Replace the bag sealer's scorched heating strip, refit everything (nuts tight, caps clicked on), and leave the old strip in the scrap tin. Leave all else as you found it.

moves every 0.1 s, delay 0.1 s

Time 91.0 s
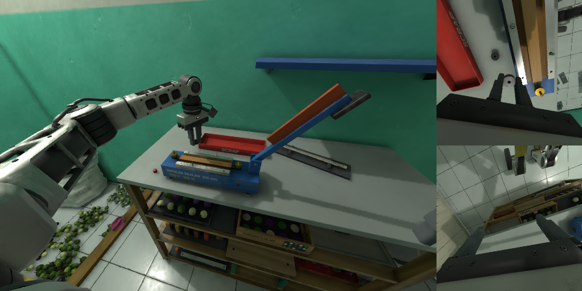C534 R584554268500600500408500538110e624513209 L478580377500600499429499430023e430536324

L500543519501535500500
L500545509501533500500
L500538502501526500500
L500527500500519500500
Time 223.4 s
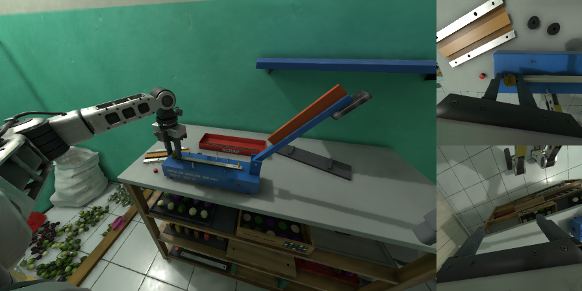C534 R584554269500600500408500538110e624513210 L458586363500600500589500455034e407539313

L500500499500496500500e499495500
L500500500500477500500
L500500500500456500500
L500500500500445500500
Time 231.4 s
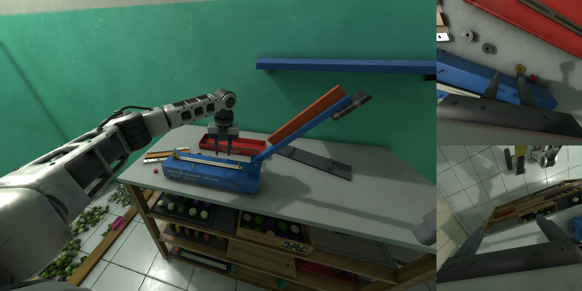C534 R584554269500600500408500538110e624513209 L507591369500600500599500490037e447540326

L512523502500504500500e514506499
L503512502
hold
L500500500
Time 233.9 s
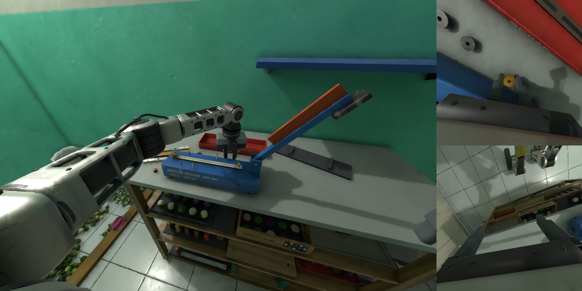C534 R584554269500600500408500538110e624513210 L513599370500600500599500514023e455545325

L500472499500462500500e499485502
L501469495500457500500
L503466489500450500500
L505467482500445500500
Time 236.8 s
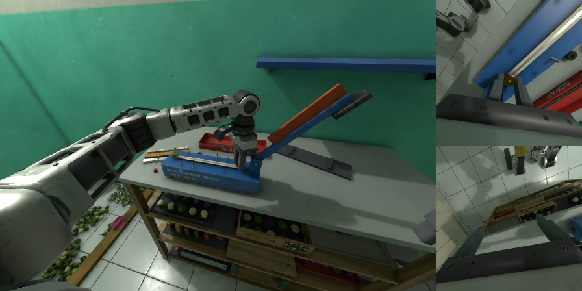C534 R584554269500600500408500538110e624513210 L518585347500600500481500598023e450541326

L500501500500558500500
L500501499500557500500
L500501499500557500500
L500501499500558500500e498496500
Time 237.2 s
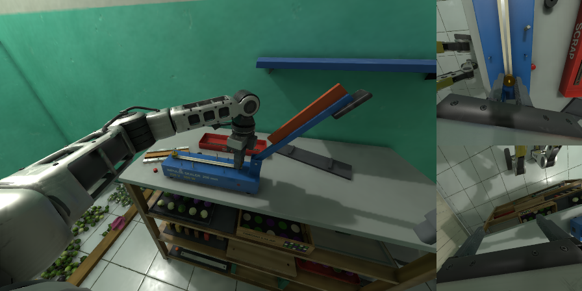C534 R584554269500600500408500538110e624513210 L518585347500600500561500579023e450540326

L500501499500558500500
L500501499500557500500
L500501499500557500500
L500501499500558500500
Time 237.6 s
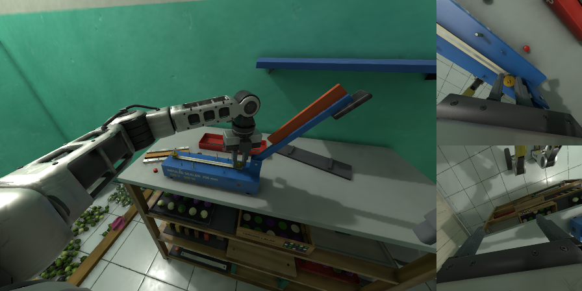C534 R584554269500600500408500538110e624513210 L518585347500600500600500507023e450539326

L499501500500554500500e497497500
L499501500500534500500
L499501500500513500500
hold
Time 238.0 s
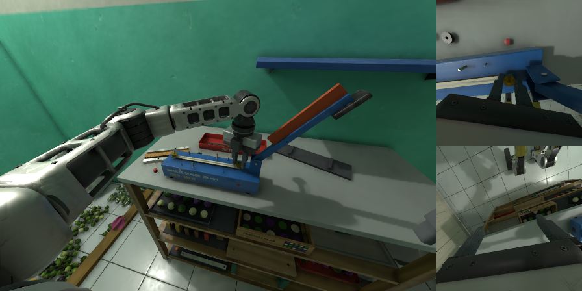C534 R584554269500600500408500538110e624513210 L518585347500600500580500440023e450538326

hold
L499501499500499500510
hold
L500500500
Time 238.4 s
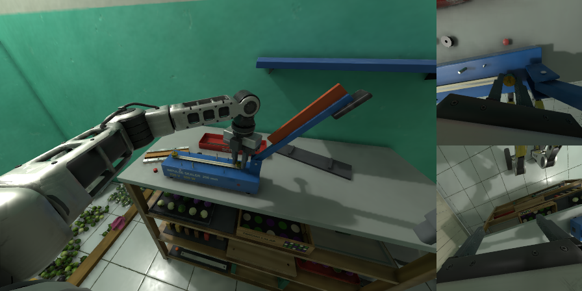C534 R584554269500600500408500538110e624513210 L518585347500600500579500438034e450538326

L500499501500500500500
L500500500500496500500
L500500500500476500500
L501500500500454500500
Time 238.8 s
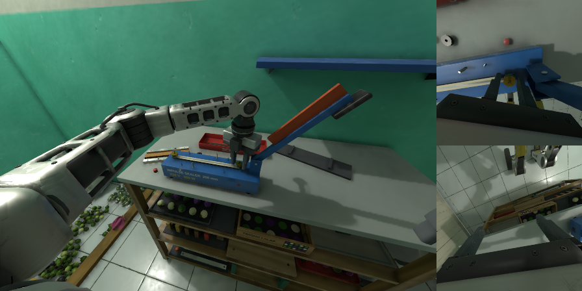C534 R584554269500600500408500538110e624513210 L518585347500600500580500440033e450539326

L501500500500443500500e501500500
L500500500500441500500
L500499501500441500500
L500500500500441500500
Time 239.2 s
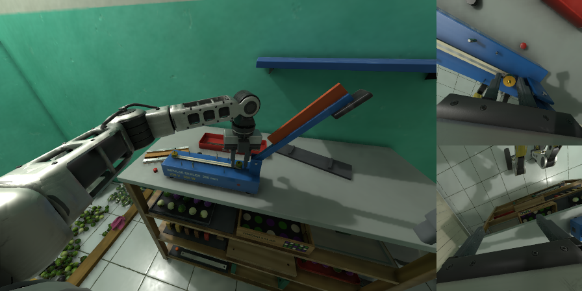C534 R584553269500600500408500538110e624513210 L518585347500600500599500512033e450539326

L500500500500441500500
L500500500500441500500e500500500
L500500500500441500500
L500500500500440500500
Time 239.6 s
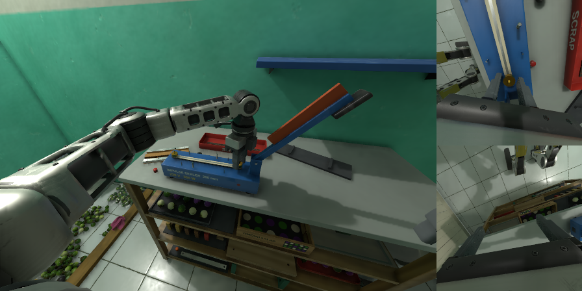C534 R584553269500600500408500538110e624513210 L518585347500600500555500583033e450540326

L500500499500441500500
L500500500500441500500e501502500
L500500500500441500500
L500500500500441500500
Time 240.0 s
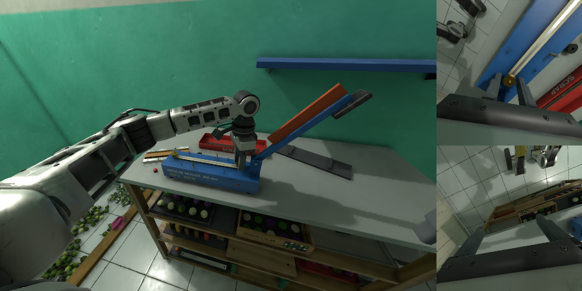C534 R584554269500600500408500538110e624513210 L518585347500600500471500596033e450542326

L500500500500441500500
L500499500500441500500e501501500
L500500500500441499500
L500500500500445499500
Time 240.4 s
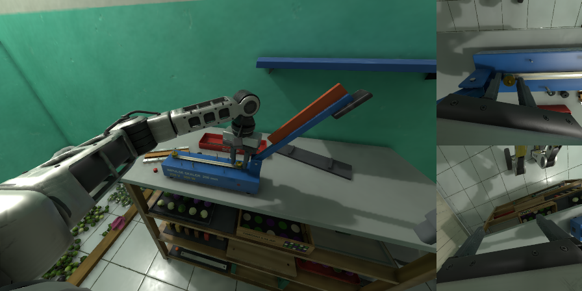C534 R584553269500600500408500538110e624513210 L518585347500600500408500540033e451543326

L500500500500465500500
L501500500500487500466
L500500500
hold
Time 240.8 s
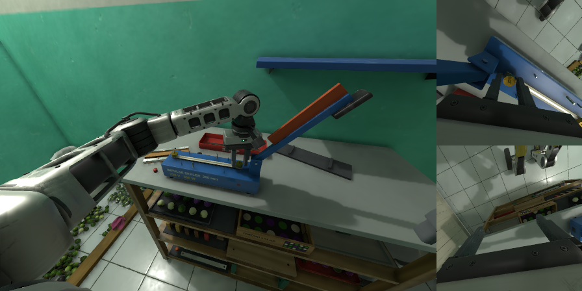C534 R584553269500600500408500538110e624513210 L518585347500600500401500488024e451544326

L500500500500500500500
L500500500500504500500
L500500500500524500500
L500500500500546500500e499493501
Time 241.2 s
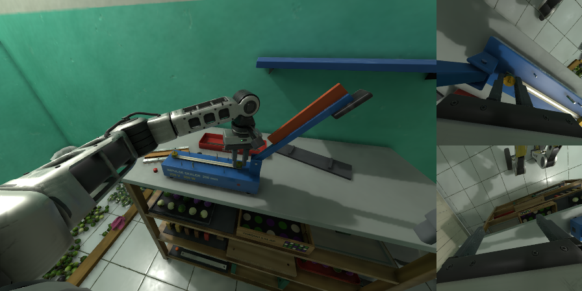C534 R584553269500600500408500538110e624513210 L518585347500600500400500494023e451544326

L500500500500557500500
L500500500500559500500
L500500500500559500500
L500500500500559500500
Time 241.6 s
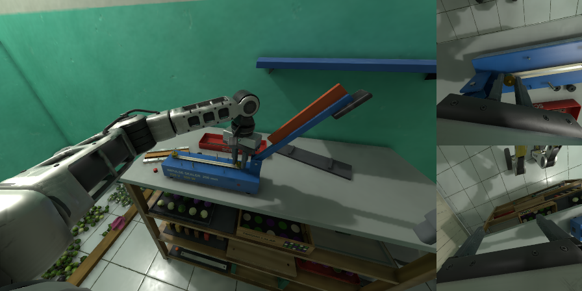C534 R584554269500600500408500538110e624513210 L518585347501600500428500569023e450542326

L500500500500559500500
L500500500500559500500e501494501
L500500500500560500500
L500500500500560500500
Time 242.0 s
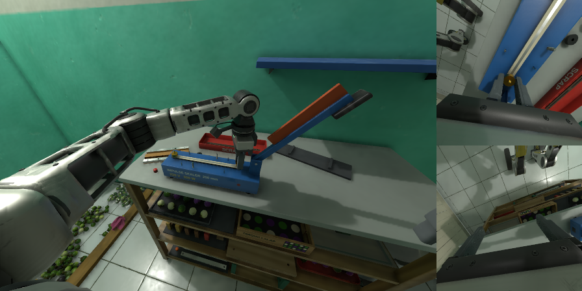C534 R584554269500600500408500538110e624513210 L518585347500600500506500600023e450541326

L500500500500559500500
L500500500500559500500
L500500500500559500500
L500500500500559500500e498495500
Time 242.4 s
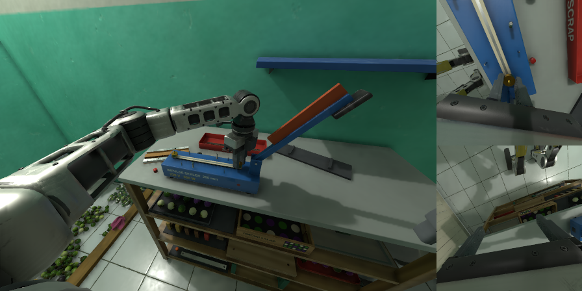C534 R584554269500600500408500538110e624513210 L518585347500600499581500559023e450540326

L500500500500559500500
L500500500500559500500
L500500500500559500500
L500500500500556500500
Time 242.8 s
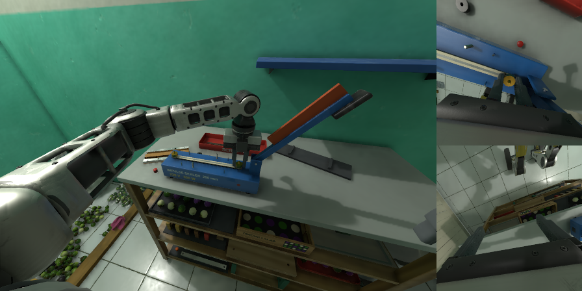C534 R584554269500600500408500538110e624513210 L518585347500600500597500477023e450539326

L500500500500536500500
hold
hold
hold
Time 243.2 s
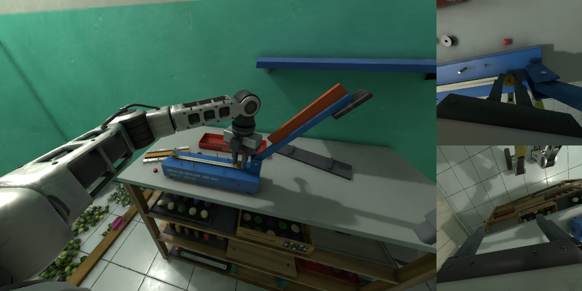C534 R584554269500600500408500538110e624513210 L519585347499600500579500438023e450539326

L500500500500500500511
hold
hold
hold
L500500500500487500500e499498500
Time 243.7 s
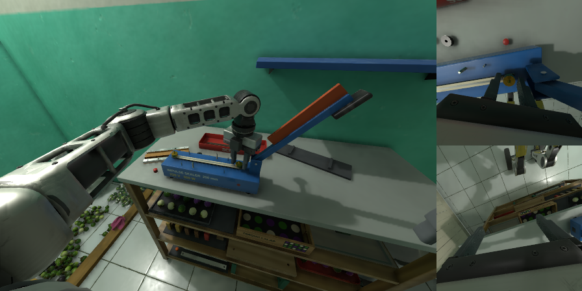C534 R584554269500600500408500538110e624513210 L518585347500600500579500438034e450539326

L500500500500464500500
L500500500500447500500
L500500500500442500500e500501500
L500500500500441500500
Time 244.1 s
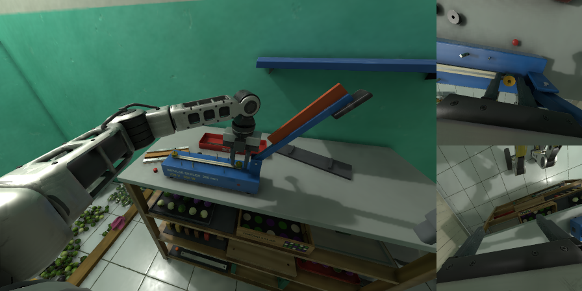C534 R584553269500600500408500538110e624513210 L518585347500600500598500479034e450539326

L500500500500440500500
L500500499500441500500
L500500500500441500500e500500500
L500500500500441500500
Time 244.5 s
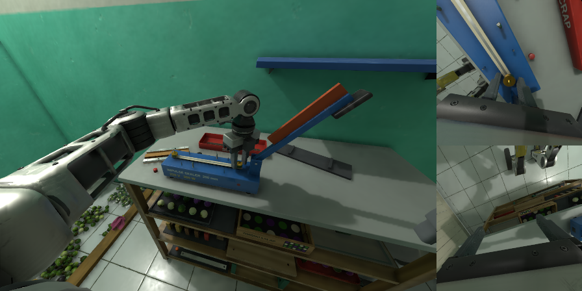C534 R584553269500600500408500538110e624513210 L518585347500600500579500561034e450540326

L499500500500441501500
L500500500500441500500
L501500500500441500500
L500500500500441500500e501502500
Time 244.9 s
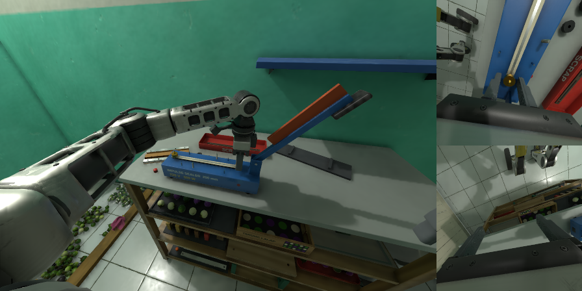C534 R584554269500600500408500538110e624513210 L518585347500600500504500600034e450541326

L500500500500441500500
L500500500500441500500
L500500500500441500500e501502500
L500500500500440500500
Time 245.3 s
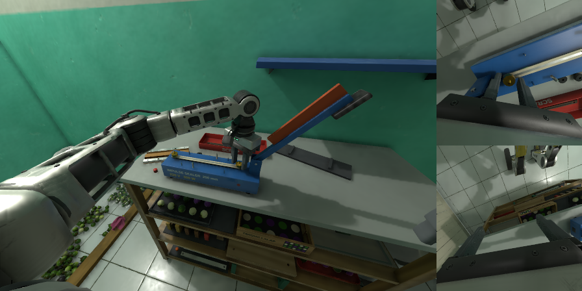C534 R584554269500600500408500538110e624513210 L518585347500600500426500567034e451543326

L500500500500440500500
L500500500500454500500
L500500500500477500500
L500500500500494499466
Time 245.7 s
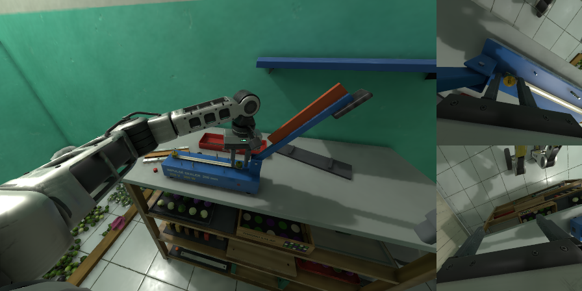C534 R584553269500600500408500538110e624513210 L519585347500600500400500493034e451544326

hold
hold
hold
L500500500500513500500e500494501
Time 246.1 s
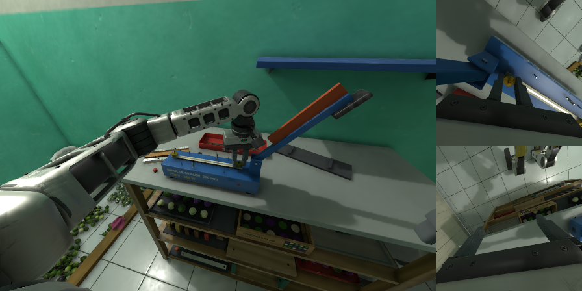C534 R584553269500600500408500538110e624513210 L518585347501600500401501488023e451544326

L500500500500536500500
L500500500500553500500
L500500500500559500500
L500500500500559500500
